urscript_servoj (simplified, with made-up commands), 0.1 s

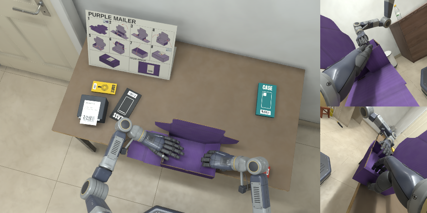R joints 45 45 -62 82 86 -86 -68, 464 -107 827, 0 21 -98, -1 98 21, 44, tips 15 19 124, 21 77 125, 4 78 125, -12 75 121, -28 77 109. L joints 38 43 -55 55 103 -94 -88, 468 112 791, -18 -51 -84, 3 85 -52, 29, tips 50 -104 76, 26 -143 97, 5 -153 102, -18 -145 98, -40 -122 86. Torso joints 520. Base. Camera 212 51 2279, 30 9 -95, 26 -97 -1
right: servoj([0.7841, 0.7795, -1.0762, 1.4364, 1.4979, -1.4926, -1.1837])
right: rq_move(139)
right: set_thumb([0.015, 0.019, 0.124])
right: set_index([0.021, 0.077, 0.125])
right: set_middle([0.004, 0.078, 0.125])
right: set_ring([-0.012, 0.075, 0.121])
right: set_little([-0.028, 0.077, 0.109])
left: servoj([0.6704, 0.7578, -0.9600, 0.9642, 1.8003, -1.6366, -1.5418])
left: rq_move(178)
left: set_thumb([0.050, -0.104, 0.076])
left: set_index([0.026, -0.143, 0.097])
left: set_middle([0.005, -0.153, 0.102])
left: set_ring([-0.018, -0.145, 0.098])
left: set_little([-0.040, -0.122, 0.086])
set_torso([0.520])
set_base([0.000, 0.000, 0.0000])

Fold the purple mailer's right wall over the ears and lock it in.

right: servoj([0.7741, 0.8073, -1.1196, 1.4426, 1.4574, -1.4766, -1.1479])
right: rq_move(157)
right: set_thumb([0.015, 0.023, 0.123])
right: set_index([0.021, 0.073, 0.124])
right: set_middle([0.004, 0.076, 0.124])
right: set_little([-0.028, 0.074, 0.109])
left: servoj([0.6588, 0.7559, -0.9671, 0.9397, 1.7920, -1.6348, -1.5404])
left: rq_move(177)
left: set_thumb([0.049, -0.104, 0.077])
left: set_ring([-0.018, -0.144, 0.098])
left: set_little([-0.040, -0.120, 0.088])
set_base([0.000, 0.000, 0.0002])
